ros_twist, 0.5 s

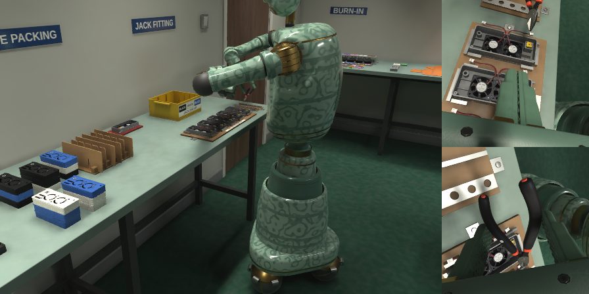R 295 -318 124, -53 10 -84, -80 28 53, 56. L 353 -124 132, -20 -74 -64, -97 26 0, 0. Base. Camera -22 1648 607, 22 -90 -38, -97 -24 0

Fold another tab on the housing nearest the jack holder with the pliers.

right_twist: {linear: {x: -0.004, y: 0.003, z: -0.058}, angular: {x: 0.00, y: -0.01, z: -0.01}}
right_gripper: {position: 0.047}
left_twist: {linear: {x: -0.041, y: -0.162, z: -0.072}, angular: {x: -0.02, y: 0.00, z: -0.01}}
left_gripper: {position: 0.005}
cmd_vel: {linear: {x: 0.000, y: 0.000}, angular: {z: 0.000}}
